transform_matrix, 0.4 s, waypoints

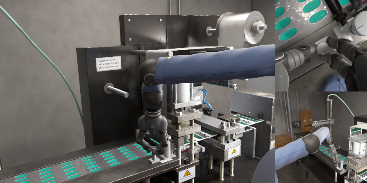R 684 466 1079, 31 9 -95, 20 -98 -3, 7, tips 0 -18 176, 15 18 179, -15 6 175. Camera -222 248 1523, 94 28 -21, 28 -96 -5
matrix: 0.930 0.199 0.308 0.684 0.179 -0.980 0.091 0.466 0.320 -0.030 -0.947 1.079; gripper: 0.007; thumb: 0.000 -0.018 0.176; index: 0.015 0.018 0.179; middle: -0.015 0.006 0.175

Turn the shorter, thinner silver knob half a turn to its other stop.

matrix: 0.930 0.196 0.310 0.682 0.177 -0.980 0.088 0.466 0.321 -0.027 -0.947 1.082; gripper: 0.012; thumb: 0.000 -0.020 0.176; index: 0.015 0.021 0.179; middle: -0.015 0.009 0.175
